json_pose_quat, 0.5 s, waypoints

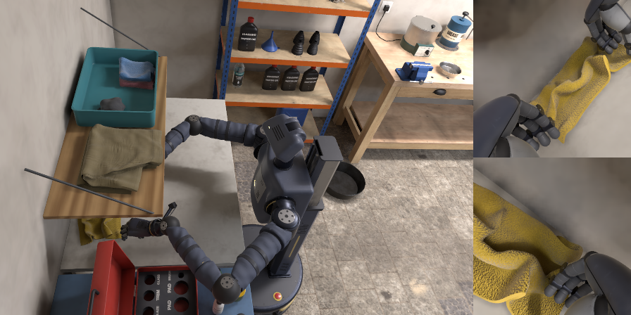R 710 -69 825, 7 0 -100, 100 -4 7, 33, tips 15 23 124, 21 71 125, 4 71 125, -12 72 122, -28 73 109. L 628 141 851, 26 -9 -96, -91 32 -27, 33, tips 15 -23 124, 21 -71 125, 4 -70 125, -12 -71 122, -28 -73 109. Base. Camera 481 949 2204, -17 -66 -73, -99 11 13
{"right": {"position": [0.710, -0.069, 0.825], "rotation": [0.026, 0.722, 0.691, 0.026], "gripper": 0.033, "thumb": [0.015, 0.023, 0.124], "index": [0.021, 0.071, 0.125], "middle": [0.004, 0.071, 0.125], "ring": [-0.012, 0.072, 0.122], "little": [-0.028, 0.073, 0.109]}, "left": {"position": [0.628, 0.141, 0.851], "rotation": [0.079, -0.573, 0.808, -0.113], "gripper": 0.033, "thumb": [0.015, -0.023, 0.124], "index": [0.021, -0.071, 0.125], "middle": [0.004, -0.070, 0.125], "ring": [-0.012, -0.071, 0.122], "little": [-0.028, -0.073, 0.109]}, "base": [0.000, 0.000, 0.000]}

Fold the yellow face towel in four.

{"right": {"position": [0.712, -0.069, 0.821], "rotation": [0.001, 0.722, 0.691, 0.002], "gripper": 0.032, "index": [0.021, 0.070, 0.125]}, "left": {"position": [0.627, 0.141, 0.851], "rotation": [0.080, -0.578, 0.804, -0.113], "gripper": 0.032, "thumb": [0.015, -0.024, 0.124], "ring": [-0.012, -0.070, 0.121], "little": [-0.028, -0.072, 0.110]}, "base": [0.000, 0.000, 0.001]}
